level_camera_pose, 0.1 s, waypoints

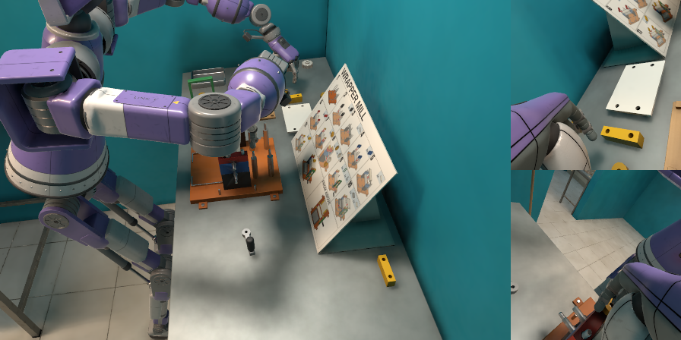R -93 720 788, -1 100 0, -90 0 -43, 37, tips 15 9 124, 15 79 125, 7 43 74, -10 40 66. L 49 806 1241, 0 100 0, -82 0 58, 36, tips 15 -12 125, 15 -82 126, 6 -43 74, -10 -40 66. Base. Camera 878, -5 71 70, 100 7 0
R477680447499600500410500457037t500500500i500500500m500500500r500500500 L512702560500600500418500558036t500500500i500500500m500500500r500500500 B500500500

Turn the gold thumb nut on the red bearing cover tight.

R470680448498600500410499457040i500506500r500500499 L512701560500600500419500558035m500500499r500499499
